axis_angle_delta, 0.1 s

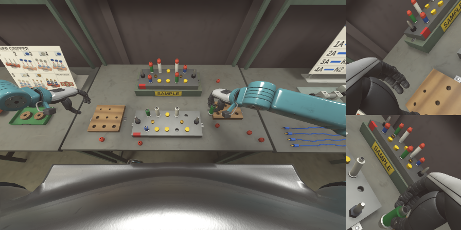R 400 -194 182, 0 0 -100, 94 35 0, 14, tips 15 33 124, 24 63 125, 7 62 125. L 402 420 192, 0 0 -100, -97 23 0, 45, tips 15 -16 124, 24 -77 125, 7 -77 125. Base. Head 0 60. Camera 97 0 636, 50 0 -87, 0 -100 0

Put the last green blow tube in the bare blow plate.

right position: -1.6 5.1 0.3; rotation: 0.16 -0.01 0.99 2.0; gripper: 0.1; thumb: 0.1 1.6 -0.5; index: -0.1 -0.8 -0.2; middle: 0.0 -0.7 -0.3
left position: 0.0 0.0 0.0; gripper: 4.5; thumb: 0.0 0.0 0.0; index: 0.0 0.0 0.0; middle: 0.0 0.0 0.0
base: 0.0 0.0 0.0
